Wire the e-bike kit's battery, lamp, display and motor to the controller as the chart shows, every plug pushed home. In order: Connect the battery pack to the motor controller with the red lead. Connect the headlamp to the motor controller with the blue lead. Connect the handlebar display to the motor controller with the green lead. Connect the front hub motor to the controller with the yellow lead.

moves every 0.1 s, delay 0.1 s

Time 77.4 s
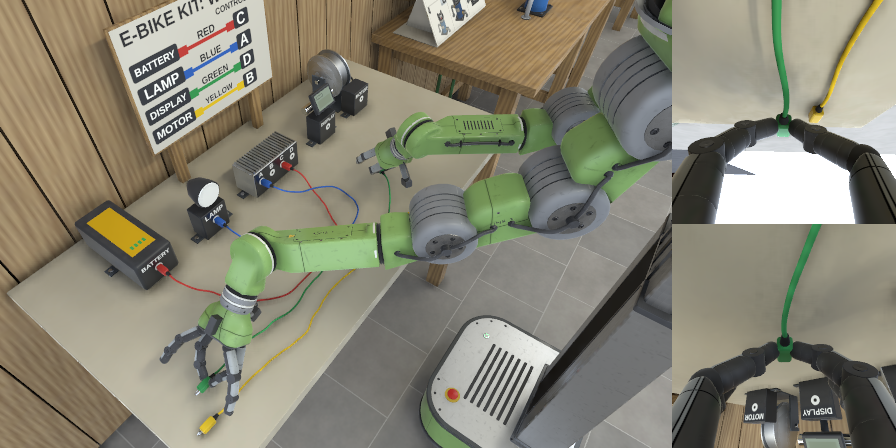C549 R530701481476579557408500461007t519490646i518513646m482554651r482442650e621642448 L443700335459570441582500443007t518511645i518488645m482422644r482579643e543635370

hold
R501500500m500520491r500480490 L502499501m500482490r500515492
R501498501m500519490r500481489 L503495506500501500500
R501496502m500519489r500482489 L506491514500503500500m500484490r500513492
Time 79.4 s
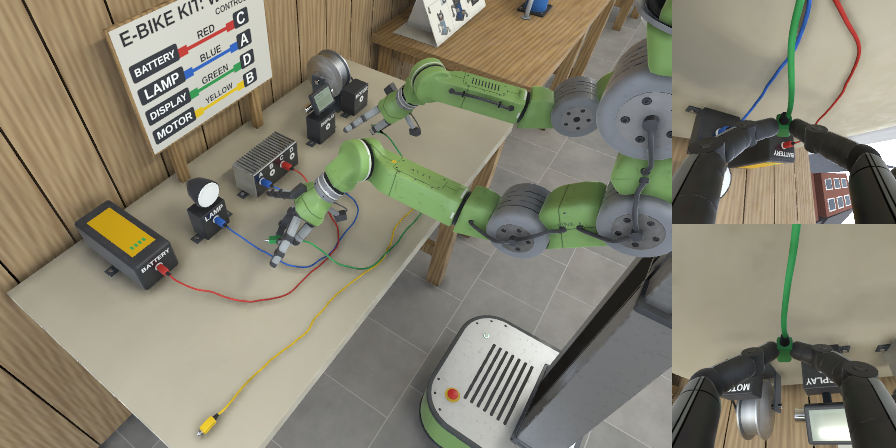C549 R528691512459579546425500433007t519490646i518512646m482601631r482397628e626642458 L470689413429569488512494401007t518511645i518488645m482397629r482600631e579644380

R496507523501492500500 L518503552499517500500
R494507523501493500500 L518504552499517500500
R493509522500493500500 L516505552500517500500
R492508521500493501500 L515505552500517500500
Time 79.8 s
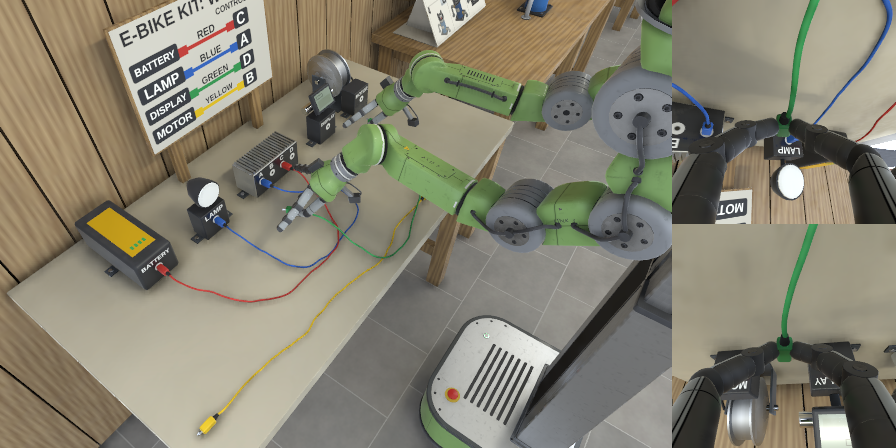C549 R525694522454579541433500425007t519490646i518512646m482601631r482397628e624642463 L477691436428569504487492401007t518511645i518488645m482397629r482600631e580644383

R492508518500493501500 L515506553500518500500
R491508515500494500500 L514506553499518500500
R492507512500495500500 L511508553499517500500
R493506509500496500500 L508509552500516500500
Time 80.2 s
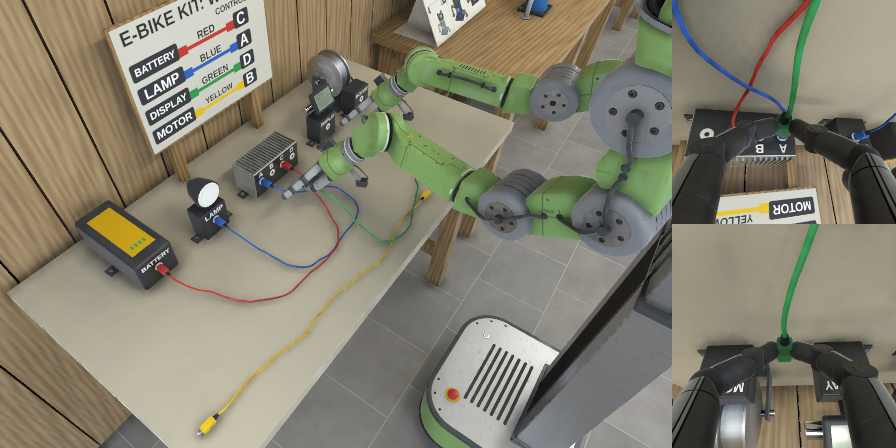C549 R521697530450579536441500419007t519490646i518512646m482601631r482397628e619640469 L483693459431569520463491408007t518511645i518488645m482397629r482600631e578643389

R495505505 L503511546500515500500
R496503503 L498511537500513500500
R497502502500499500500 L495508523500508500500
L495505512501504500500
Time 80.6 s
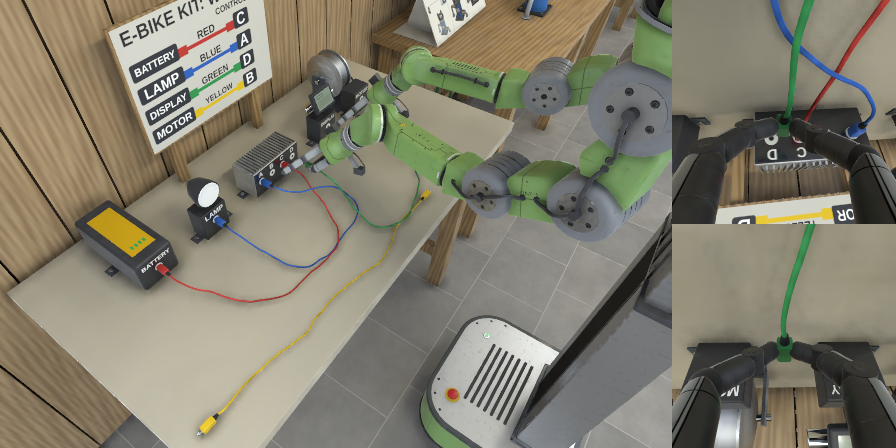C549 R518700533449579534444500417007t519490646i518512646m482601631r482397628e616639472 L485697480436570534445489417007t518511645i518488645m482397629r482600631e572641399

R500500500 L497503504
hold
hold
L500500499
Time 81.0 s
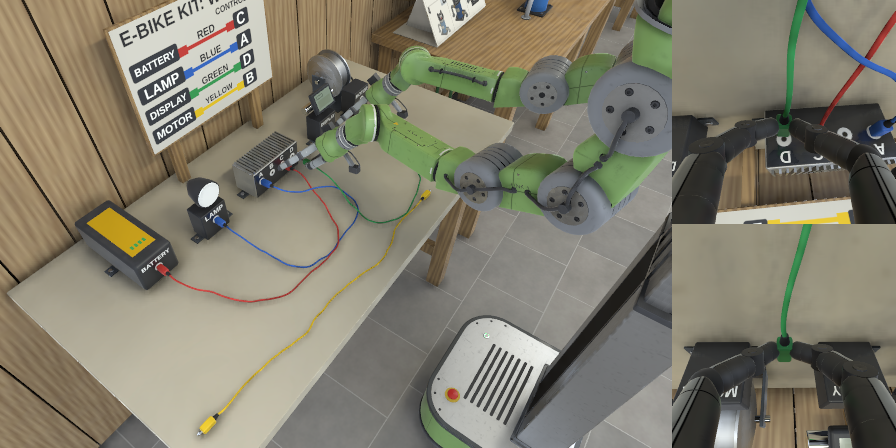C549 R517700534449579534445500417007t519490646i518512646m482601631r482397628e615639473 L483699483438569536442490419007t518511645i518488645m482397629r482600631e570640402

hold
hold
L500501499
hold
L500500499
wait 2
L495501503r500504497
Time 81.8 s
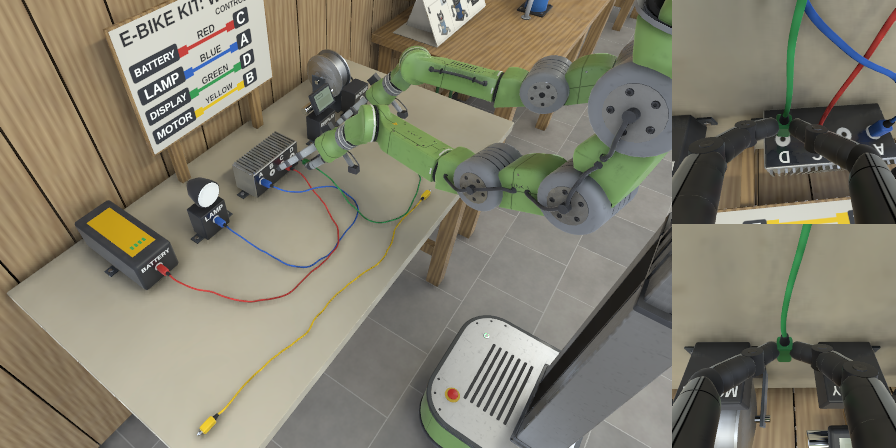C549 R517700534449579534445500417007t519490646i518512646m482601631r482397628e615639473 L483699483438569536442490419007t518511645i518488645m482397629r482600631e569640402

L489502508500499500500
L487501509500498500500
L490500507
L493500505
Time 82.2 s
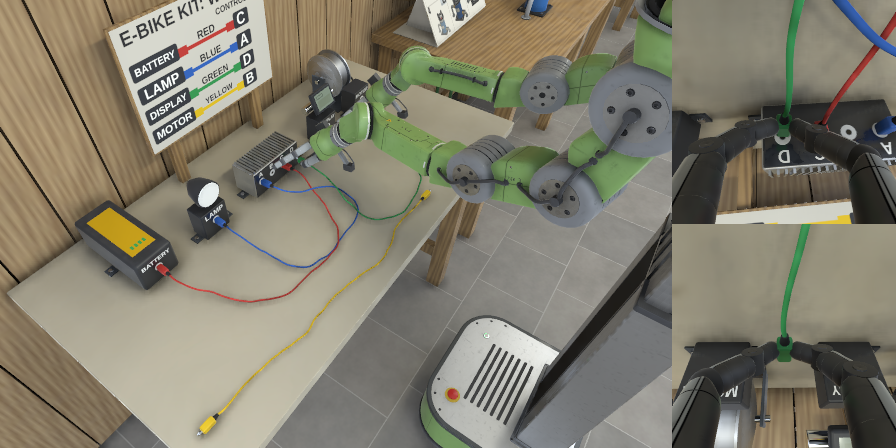C549 R518700534449579534445500417007t519490646i518512646m482601631r482397628e615639473 L479699486437569535443490418007t518511645i518488645m482397629r482604628e566638406

L495500503
L496500503
L495500503
L494500504
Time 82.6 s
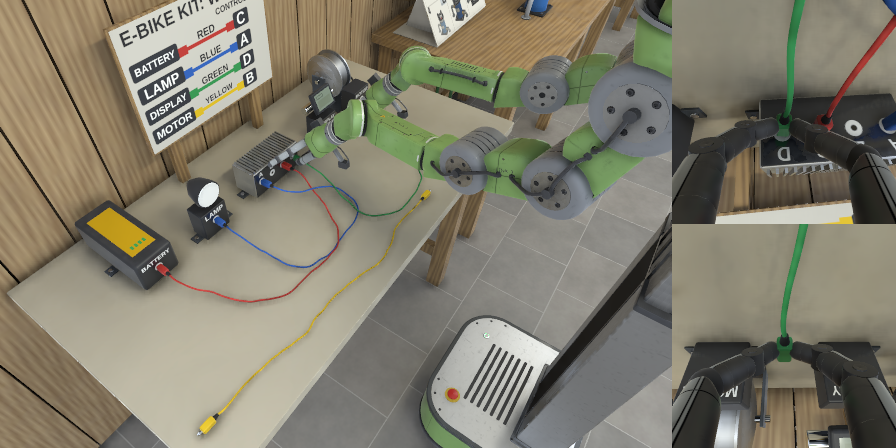C549 R518700533449579534445500417007t519490646i518512646m482601631r482397628e615639473 L476699488437570535443490418007t518511645i518488645m482397629r482604628e563636408

L493499505
L492500506
L492499506
L494499504
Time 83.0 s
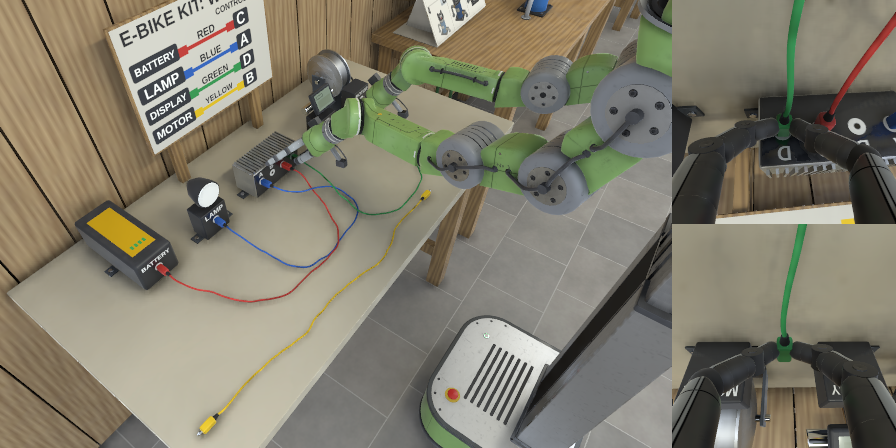C549 R518699533449579534445500417007t519490646i518512646m482601631r482397628e615639473 L475699489438570535443490418007t518511645i518488645m482397629r482604628e561634411

L495499503
L497499501
L500499499
L501500499
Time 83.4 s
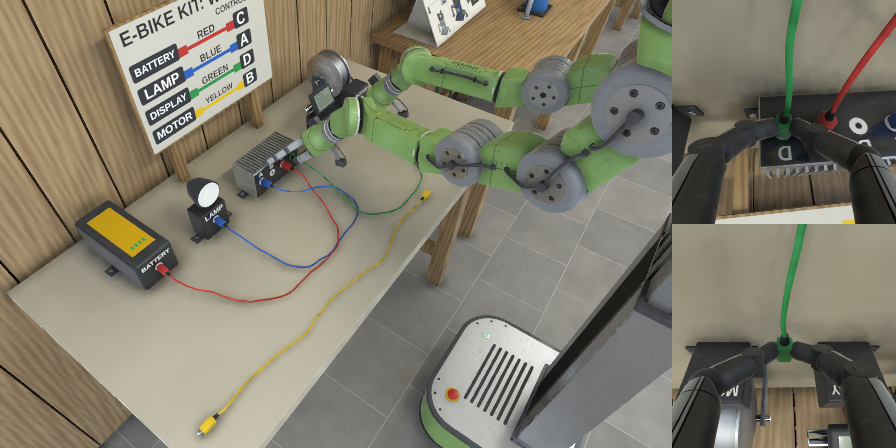C549 R518700533449579534445500417007t519490646i518512646m482601631r482397628e615639473 L475699489438570535443490418007t519511645i518488645m482397629r482604628e561634411

L502500498
hold
L501500499500500501500
hold
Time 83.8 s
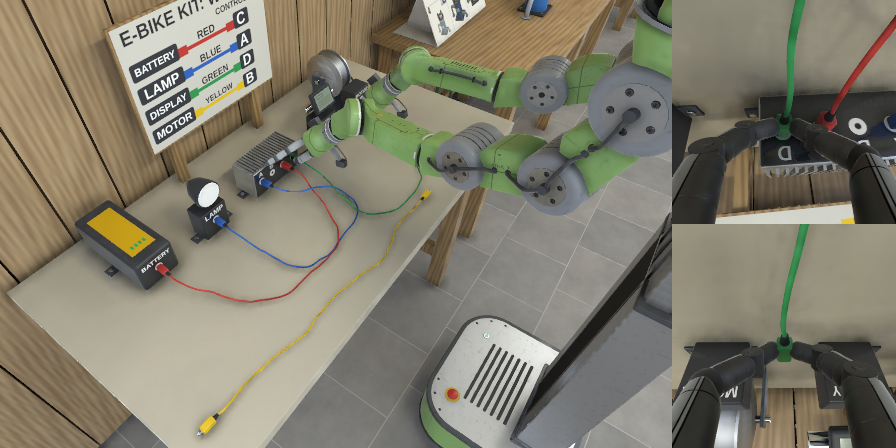C549 R517700534449579534445500417007t519490646i518512646m482601630r482397628e615639473 L475699489437570535443490418007t518511646i518488645m482397629r482604628e562635410

hold
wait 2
L502499498
hold
hold
